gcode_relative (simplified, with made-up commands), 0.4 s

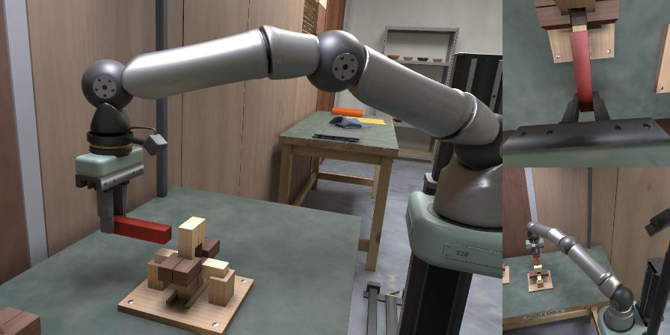R 415 -608 956, 0 0 -100, 100 0 0, 22. Base. Camera 920 -218 1227, -92 -29 -26, -31 95 6

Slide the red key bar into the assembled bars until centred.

G91 G1 X-0.2 Y15.0 Z-17.9 A0.0 B0.0 C0.0 S0.0
